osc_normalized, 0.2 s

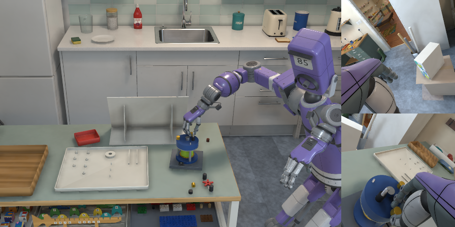R 477 -355 142, 0 0 -100, 99 11 0, 11, tips 15 33 125, 24 60 125, 6 60 125, -10 40 66. L 362 385 397, 0 0 -100, -94 -34 0, 96, tips 15 12 123, 21 -106 124, 4 -106 125, -13 -107 122. Base. Camera 1018 1305 1169, -22 -86 -47, -97 24 2

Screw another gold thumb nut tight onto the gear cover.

[-0.003, 0.004, 0.000, 0.000, 0.000, -0.307, 1.00, 0.006, 0.019, -0.011, -0.005, 0.007, -0.005, 0.000, -0.002, -0.004, 0.000, 0.000, 0.000, 0.000, 0.000, 0.000, 0.000, 0.000, 0.000, -1.00, 0.000, 0.000, 0.000, 0.000, 0.000, 0.000, 0.000, 0.000, 0.000, 0.000, 0.000, 0.000, 0.000, 0.000, 0.000]
